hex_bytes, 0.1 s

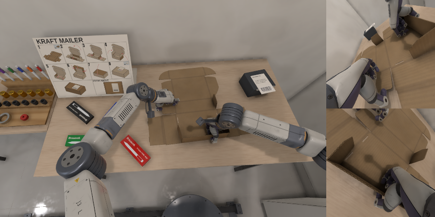R 210 718 225, 5 87 -49, -10 50 86, 12, tips 17 26 107, 18 63 104, 6 43 69, -10 41 61, -21 40 56. L 13 710 381, 10 99 4, -94 10 -32, 35, tips 14 -12 110, 15 -81 110, 6 -43 74, -10 -40 66, -21 -39 60. Base. Camera 728, -1 88 47, 100 2 0

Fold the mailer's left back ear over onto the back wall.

800800800800800800E5E7FE7EE80D7F98128088008007EB8008008008008008008027DC7BF800800800AB5800800800800800800800800800800800800800800800800800800
